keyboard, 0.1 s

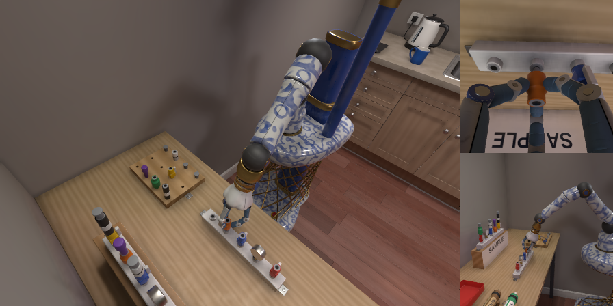R 42 699 383, -24 93 -26, 32 -18 -93, 21, tips 0 -18 146, 17 9 146, -15 9 145. Base. Camera 1587, 5 71 70, 100 -7 0

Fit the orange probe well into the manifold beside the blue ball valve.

> f4 x15
